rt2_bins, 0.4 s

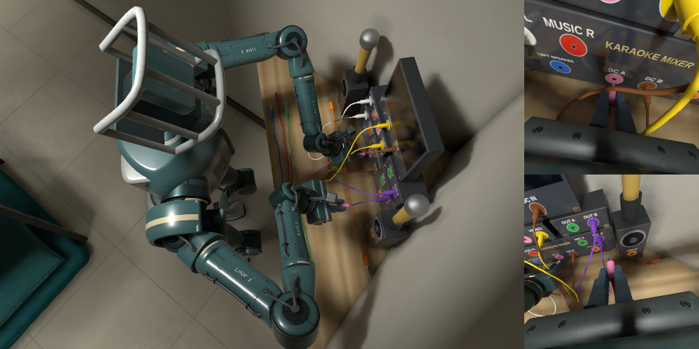R 438 -160 1004, 75 0 -66, 1 -100 1, 10. L 564 54 842, 76 1 -65, 1 -100 0, 11. Base. Camera 247 -410 1981, -1 35 -94, 99 -10 -5

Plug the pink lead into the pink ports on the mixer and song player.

0 128 128 128 128 128 128 254 135 128 128 128 128 128 255 128 128 128
